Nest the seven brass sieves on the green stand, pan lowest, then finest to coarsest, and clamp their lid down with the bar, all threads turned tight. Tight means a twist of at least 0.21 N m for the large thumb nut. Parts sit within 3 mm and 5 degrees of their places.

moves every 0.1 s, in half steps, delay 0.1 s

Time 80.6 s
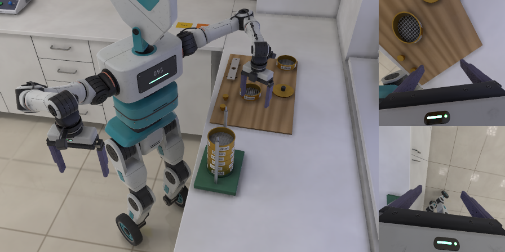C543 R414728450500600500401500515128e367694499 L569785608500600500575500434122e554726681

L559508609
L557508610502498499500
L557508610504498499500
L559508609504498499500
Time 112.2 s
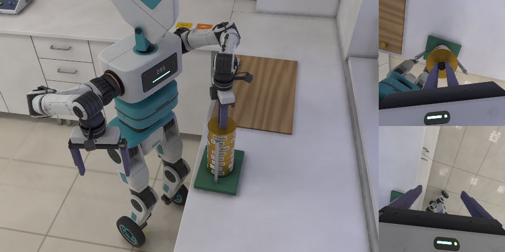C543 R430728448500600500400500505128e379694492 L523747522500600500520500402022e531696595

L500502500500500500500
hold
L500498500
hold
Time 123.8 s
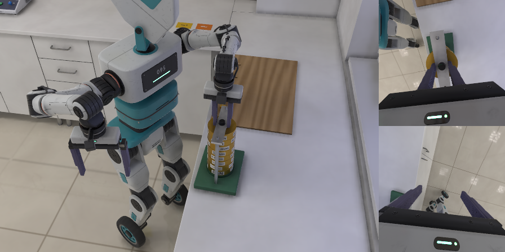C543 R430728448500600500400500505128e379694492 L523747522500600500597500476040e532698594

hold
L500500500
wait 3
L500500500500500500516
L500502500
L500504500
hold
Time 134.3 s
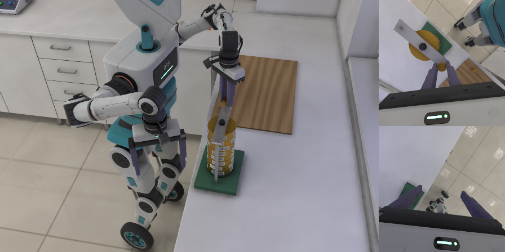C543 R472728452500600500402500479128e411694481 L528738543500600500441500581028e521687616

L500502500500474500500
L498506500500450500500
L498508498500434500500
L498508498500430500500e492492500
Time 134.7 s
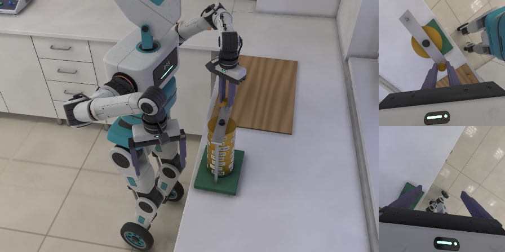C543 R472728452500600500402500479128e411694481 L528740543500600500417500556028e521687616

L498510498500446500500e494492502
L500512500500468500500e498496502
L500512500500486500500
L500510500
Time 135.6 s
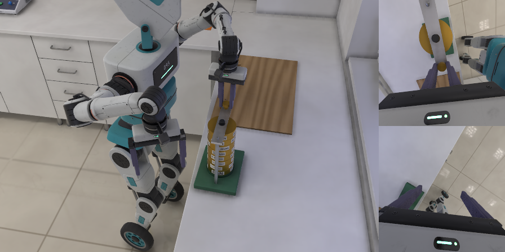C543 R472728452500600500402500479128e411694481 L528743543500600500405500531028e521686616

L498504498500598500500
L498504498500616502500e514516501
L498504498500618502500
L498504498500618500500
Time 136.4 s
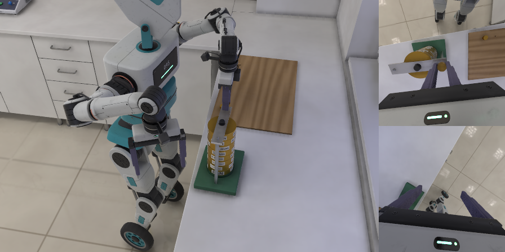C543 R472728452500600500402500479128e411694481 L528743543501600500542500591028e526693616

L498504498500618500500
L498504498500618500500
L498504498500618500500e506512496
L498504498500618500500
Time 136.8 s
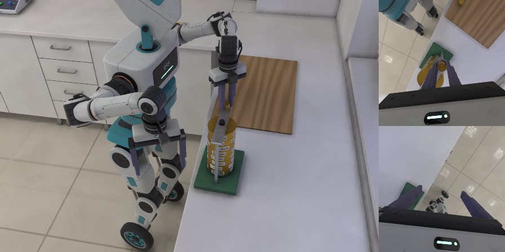C543 R472728452500600500402500479128e411694481 L528743543500600500599500514028e528696615

L498504498500618500500
L498504498500618500500e504512496
L498504498500618500500
L498504498500616500500
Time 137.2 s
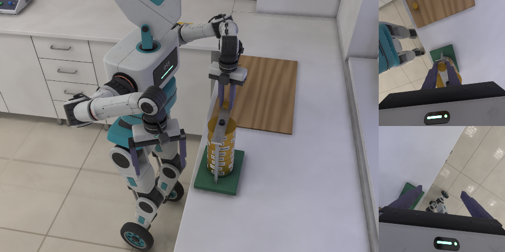C543 R472728452500600500402500479128e411694482 L528743543500600500580500441028e529698614

L498504498500616500500e500498500
L498504498500618500500
L498504498500618500500e502504500
L498504498500618500500e500498502
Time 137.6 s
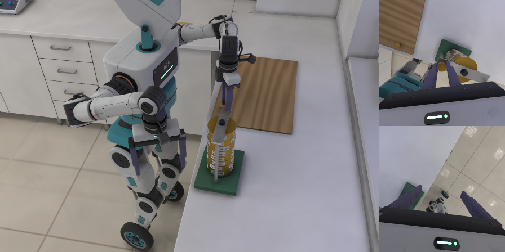C543 R472728452500600500402500479128e411694481 L528743543500600500505500400028e529699614

L498504498498616500500e500494502
L498504498500616500500
L498504498500618500500e502510498
L498504498498618500500
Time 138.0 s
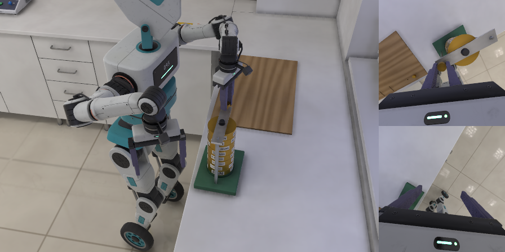C543 R472728452500600500402500479128e411694481 L528743543500600500425500433028e529699614

L498504498500608500500
L498504498500566500500
L498502498500524502500
hold
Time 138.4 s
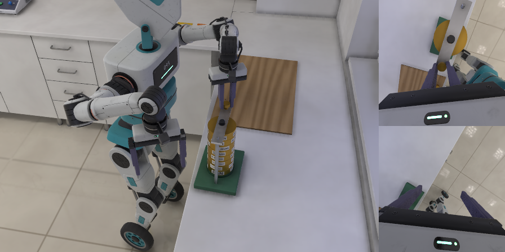C543 R472728452500600500402500479128e411694481 L528743543500600500402500479028e529701613

hold
L500500500500500500500
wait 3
L500500498500500500510
L500500500500500500507
hold
hold
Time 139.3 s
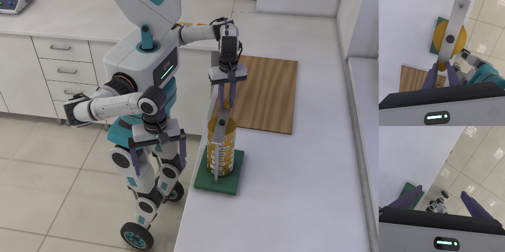C543 R472728452500600500402500479128e411694481 L528743543500600500402500479036e529701613

hold
hold
L500500500500496500500
L500502498500462500500
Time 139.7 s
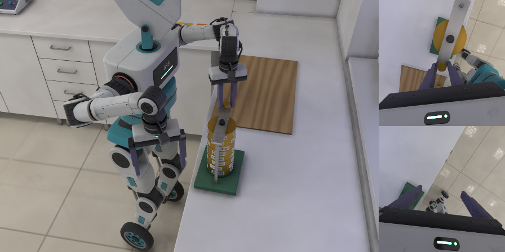C543 R472728452500600500402500479128e411694481 L528743543500600500402500478035e529701613

L498502498500420500500e496488506
L498502500500398500500e492474508
L500500500500392500500
L500500500500392500500e496486506
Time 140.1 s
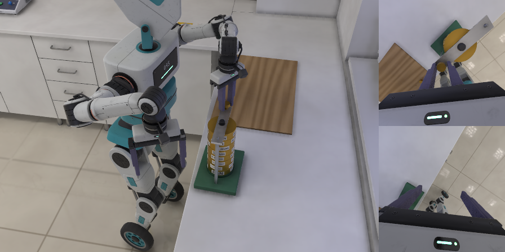C543 R472728452500600500402500479128e411694481 L528743542500600500440500420035e528698614

L500500500500392500500
L500500500500392500500e494486506
L500500500500392500500
L500498500500392500500
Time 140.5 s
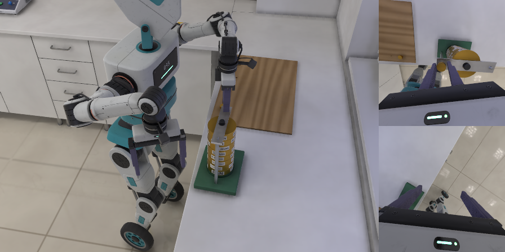C543 R472728452500600500402500479128e411694481 L528743542500600500529500404035e527695615

L500500500500392500500e492484506
L500502500500392500500
L500500500500392500500
L500500500500392500500e490484504
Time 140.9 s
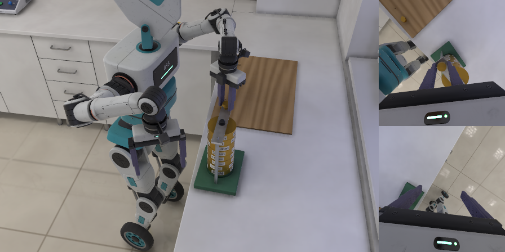C543 R472728452500600500402500479128e411694481 L528743542500600500590500457035e526692616

L500500500500392500500
L498500500500392500500
L500500500500392500500e488484501
L500500500500392500500
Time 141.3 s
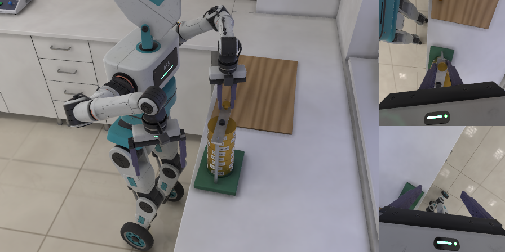C543 R472728452500600500402500479128e411694481 L528744542501600500596499528035e523688616

L500498500500392500500
L500500500500392502500
L500500500500392500500e486486501
L500500500500392500500
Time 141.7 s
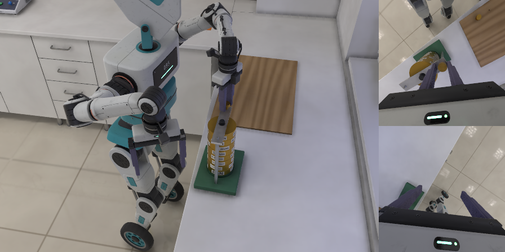C543 R472729452500600500402500479128e411694481 L528743542500600500543499590035e520686616

L500500500500392500500
L500500500500392500500
L500500500500392500500
L500500500500392500500
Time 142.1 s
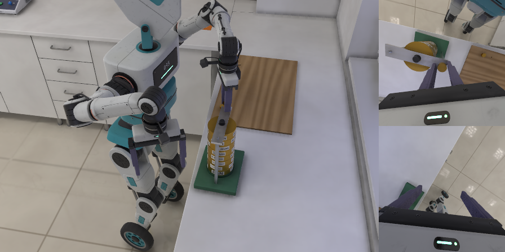C543 R472728452500600500402500479128e411694481 L528743542500600501463499593035e518684616

L500500500498392500500e502500502
L500500500500392500500
L502500502500394500479
L500498500500428500500
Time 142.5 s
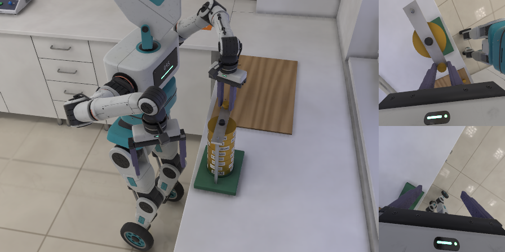C543 R472728452500600500402500479128e411694482 L528743543500600500406500535035e517683616

hold
L500500500500496500500
hold
hold
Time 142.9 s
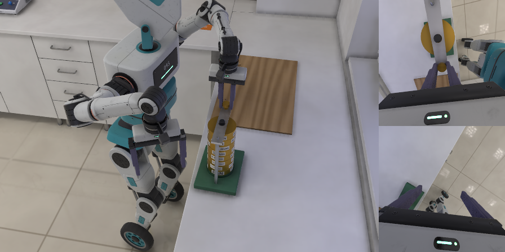C543 R472728452500600500402500479128e411694482 L528743542500600500403500524028e517682616

L498500502500550500500
L498502502500600500500
L500502500500616500500e518514501
L500502500500616500500
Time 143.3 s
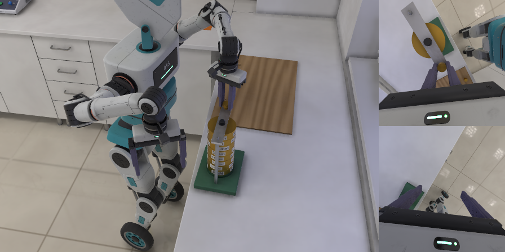C543 R472728452500600500402500479128e411694481 L528743543500600500433500574028e520685616

L500502500500616500500
L500502500500616500500e512516501
L500502500500616500500
L500502498500614500500
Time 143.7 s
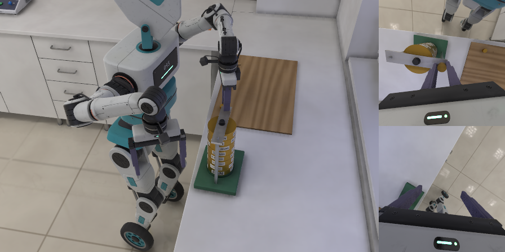C543 R472728452500600500402500479128e411694482 L528743543500600500526500597028e523689616

L500502498500614500500e512514499
L500502498500616500500
L500502498500616500500e510514498
L500502496500616500500
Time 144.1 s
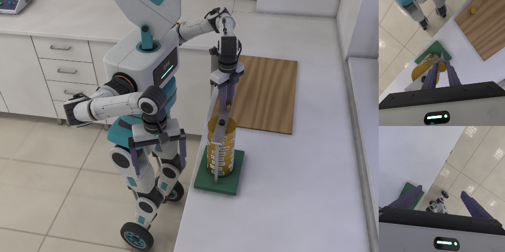C543 R472728452500600500402500479128e411694481 L528743543500600500586500551028e526692616

L500502496500616500500e508514496
L498502496500616500500
L498502496500616500500
L498502496500616500500e504512494
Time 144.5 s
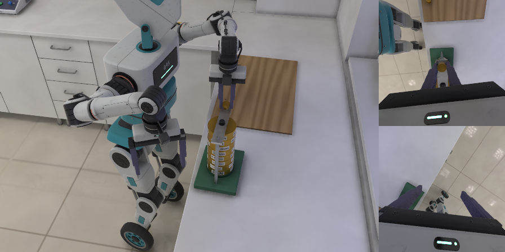C543 R472728452500600500402500479128e411694481 L528743543500600500594500465028e528696615

L496502496500616500500
L496502496500616500500
L496502496500616500500e502512494
L496502498500616500500
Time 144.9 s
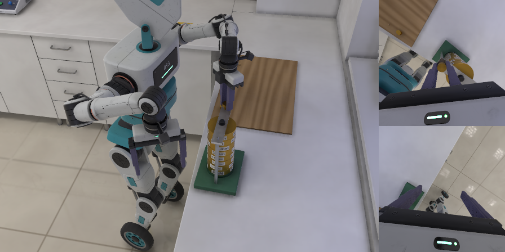C543 R472728452500600500402500479128e411694481 L528743543500600500532500405028e529698615

L496502498500616500500e504510498
L496502498500616500500e498496500
L496502498500616500500
L496502500500616500500e502504496
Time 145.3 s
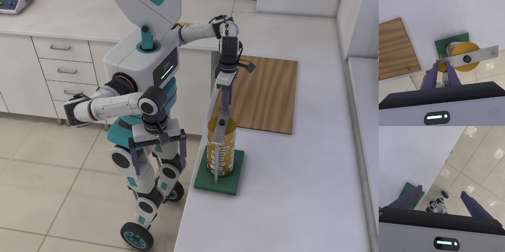C543 R472728452500600500402500479128e411694482 L528743542500600500438500422028e529699614

L496502500500616500500
L496502500500608500500
L496502500502566500500e498506496
L496500500502522500500
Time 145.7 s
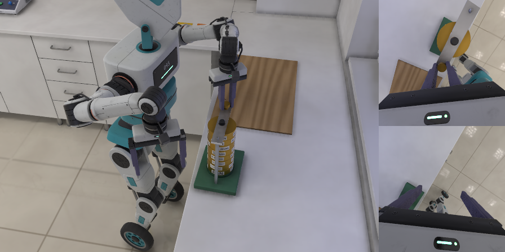C543 R472729452500600500402500479128e411694481 L528743542500600500404500473028e529701613

L498500502500504500500
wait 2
L498500502500498500510
L498500502500498500507
hold
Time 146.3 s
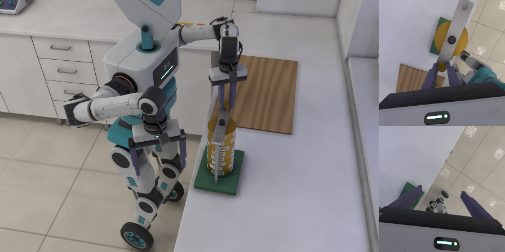C543 R472729452500600500402500479128e411694481 L528743542500600500403500474028e530701614

hold
hold
hold
L500502498500492500500
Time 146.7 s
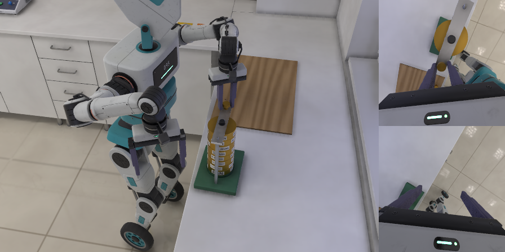C543 R472728452500600500402500479128e411694481 L528743543500600500404500474035e530701614

L500502498500450500500
L500500500500406500500e496488502
L500498500500388500500
L500498500500386500500
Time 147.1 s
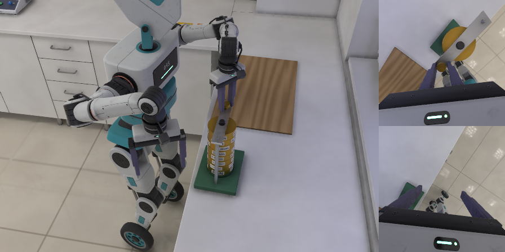C543 R472728452500600500402500479128e411694481 L528744543500600500435500424035e529699614

L500500500500384500500e496488506
L500502500500384500500
L500500500500384500500e494484504
L498500500500384502500
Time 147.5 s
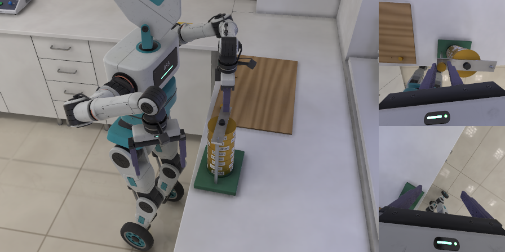C543 R472728452500600500402500479128e411694481 L528744542500600500518500402035e528696615

L500500502500384502500e494486504
L500500500500386500500
L500498500500386500500e490484504
L500500500500384500500
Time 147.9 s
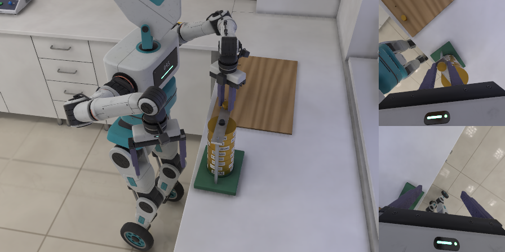C543 R472728452500600500402500479128e411694481 L528744543500600500587500451035e526693616

L500500500500384500500
L500500500500386500500e488482501
L500500500500384500500
L500500500500384500500e488482501
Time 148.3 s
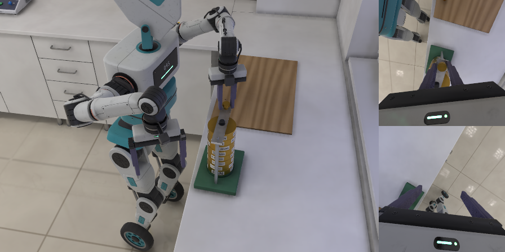C543 R472728452500600500402500479128e411694482 L528744543501600500593499538035e524690617

L500500500500386502500
L500498500500384502500e486484501
L500500502500384500500
L500500500500384500500e484482501
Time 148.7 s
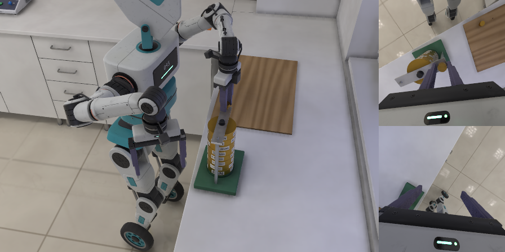C543 R472728452500600500402500479128e411694481 L528744543500600500518500598035e521686617

L500500500500386500500
L500498500500386500500
L500500500500384500500
L500500500500384500500
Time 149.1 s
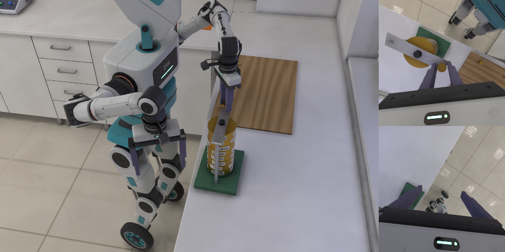C543 R472728452500600500402500479128e411694481 L528744543500600501444500583035e518683616

L500500500500384500500e500500502
L500500500500392500479
L500500500500434500500
L500500500
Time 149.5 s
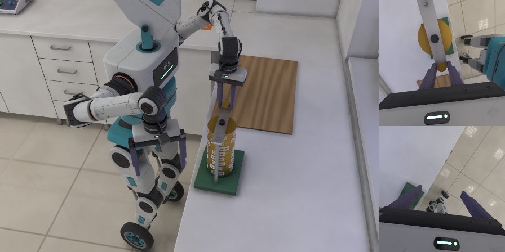C543 R472728452500600500402500479128e411694481 L528744543500600500403500523029e517683616

hold
L498500500500500500500
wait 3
L498500502500550500500
L498500502500600500500e516512503
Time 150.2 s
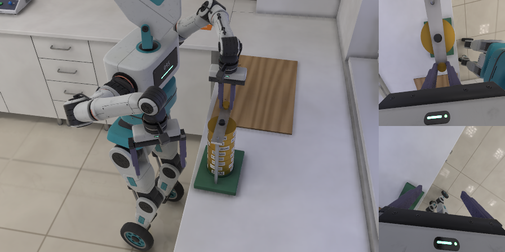C543 R472728452500600500402500479128e411694481 L528744543500600500404500528028e518683617

L498500500500616500500
L498500500500616500500
L498500500500616502500e516516501
L498500500500616502500
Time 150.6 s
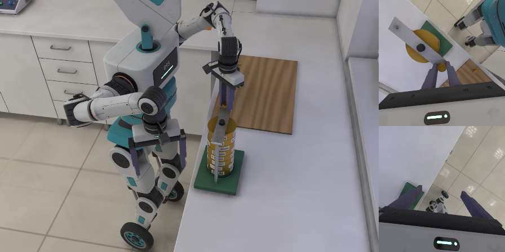C543 R472728452500600500402500479128e411694481 L528744543500600500460500592028e522687617

L498500500500616500500e514516501
L498500500500616500500
L498500500500616500500e510516498
L498500500500616500500
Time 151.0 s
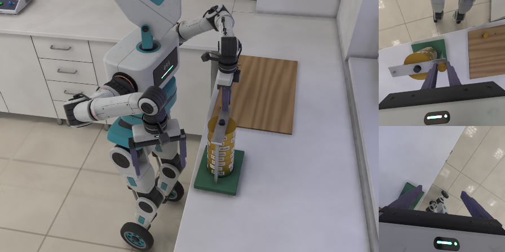C543 R472729452500600500402500479128e411694481 L528744543501600500546500589028e525690617

L498500500500616500500e510516496
L498500498500616500500
L498500498500616500500e508514494
L498500498500616500500
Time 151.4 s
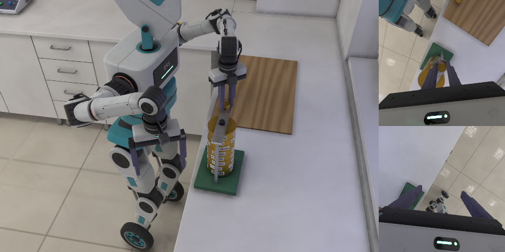C543 R472728452500600500402500479128e411694482 L528744543500600500600500509028e527694616

L498500498500616500500e506512496
L498500498500616500500
L498500498500616500500
L496500498500616500500e504512494
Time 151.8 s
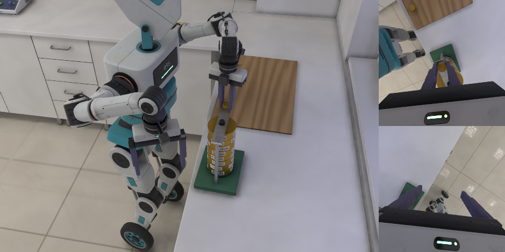C543 R472728452500600500402500479128e411694481 L528744543500600500577500436028e529697615

L496500498500616500500
L496500500500616500500
L496500500500616500500e502508496
L496500500500616500500e496494502
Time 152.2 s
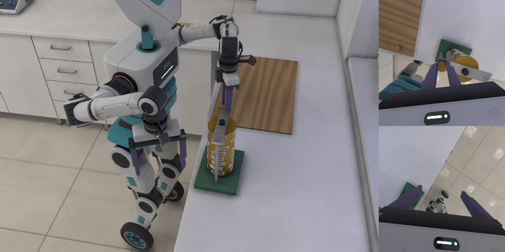C543 R472729452500600500402500479128e411694481 L528744543500600500499500400028e530700614

L496500500500616500500e496494502
L496500500500616500500
L496500500500616500500e502510494
L496500500500608500500
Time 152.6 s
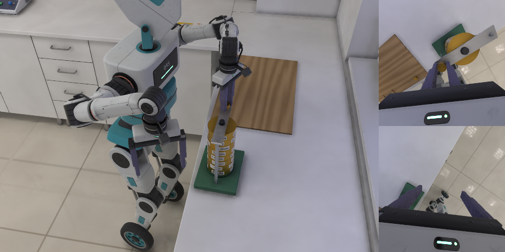C543 R472729452500600500402500479128e411694481 L528744543500600500422500438028e529700614

L496500500500568500500
hold
hold
L498500502500500500500
